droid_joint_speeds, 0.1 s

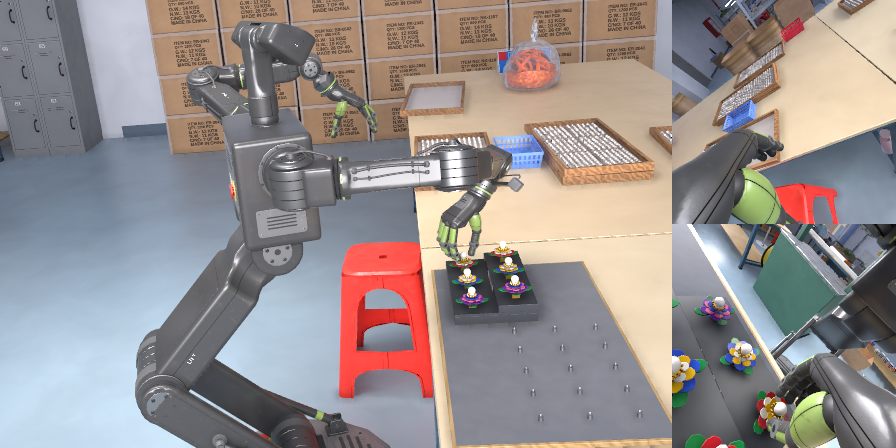R joints 91 14 -106 71 -59 103 42, 432 -94 72, 0 -1 -100, -97 -23 0, 24, tips 15 27 125, 21 67 125, 3 67 126, -13 67 122, -27 68 109. L joints 59 121 -49 124 104 -57 11, 315 456 253, 0 0 -100, -100 0 0, 96, tips 15 12 123, 21 -106 124, 4 -106 125, -13 -107 122, -28 -104 102. Torso joints 347. Base. Camera -153 -1725 815, 17 92 -35, 97 -21 -9

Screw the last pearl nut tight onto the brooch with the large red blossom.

[0.00, -0.03, 0.01, 0.00, 0.01, -0.01, 0.03, 0.75, 0.000, 0.000, 0.000, 0.000, 0.000, 0.000, 0.000, 0.000, 0.000, 0.000, 0.000, 0.000, 0.000, 0.000, 0.000, 0.00, 0.00, 0.00, 0.00, 0.00, 0.00, 0.00, 0.00, 0.000, 0.000, 0.000, 0.000, 0.000, 0.000, 0.000, 0.000, 0.000, 0.000, 0.000, 0.000, 0.000, 0.000, 0.000, 0.000, 0.000, 0.000, 0.00]
